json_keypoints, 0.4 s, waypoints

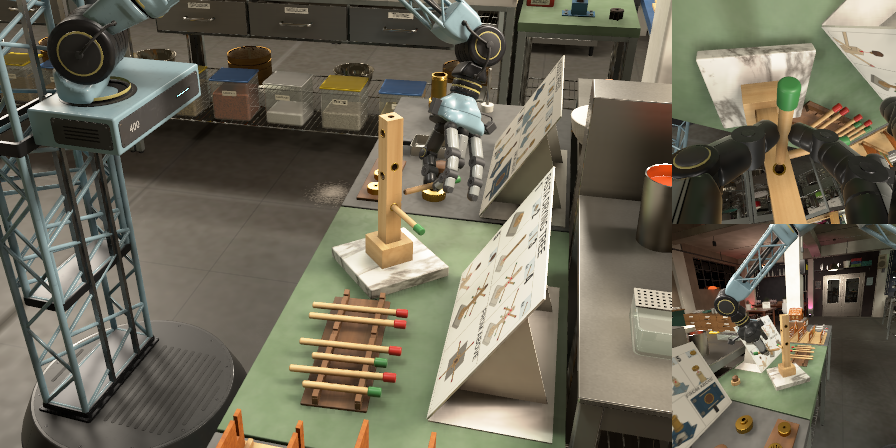R 775 74 179, -18 -50 -85, 69 -68 25, 6, tips 0 -16 175, 30 93 177, 0 13 177, -30 92 177. Camera 1030 -1271 872, -28 82 -50, 95 32 -2
{"arm": {"points": [797.0, 134.2, 280.5, 766.3, 83.3, 175.5, 784.3, 65.6, 182.1], "thumb": [0.0, -16.1, 175.2], "index": [30.3, 92.8, 176.9], "middle": [0.0, 13.3, 177.4], "ring": [-30.3, 92.3, 177.2]}}

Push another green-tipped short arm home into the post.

{"arm": {"points": [788.5, 127.3, 285.0, 759.7, 74.4, 180.7, 773.5, 60.8, 185.7], "thumb": [0.0, -7.3, 171.8], "index": [30.3, 93.8, 176.7], "middle": [0.0, -1.2, 171.8], "ring": [-30.3, 93.4, 177.2]}}
